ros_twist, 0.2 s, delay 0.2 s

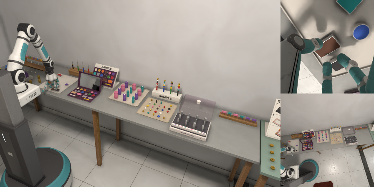R 488 96 37, 0 0 -100, 19 -98 0, 36, tips 0 -25 147, 113 -37 129, 15 21 147, -15 21 147, -112 -36 130. Base. Camera -910 -1374 1219, 78 32 -55, 40 -92 4

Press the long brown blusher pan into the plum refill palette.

twist: {linear: {x: -0.002, y: -0.002, z: -0.008}, angular: {x: 0.00, y: 0.00, z: 0.00}}
gripper: {position: 0.019}
thumb: {thumb_x: 0.000, thumb_y: 0.015, thumb_z: -0.005}
index: {index_x: 0.000, index_y: 0.000, index_z: 0.000}
middle: {middle_x: -0.008, middle_y: -0.011, middle_z: -0.004}
ring: {ring_x: 0.011, ring_y: -0.008, ring_z: -0.004}
little: {little_x: 0.000, little_y: 0.000, little_z: 0.000}
cmd_vel: {linear: {x: 0.000, y: 0.000}, angular: {z: 0.00}}
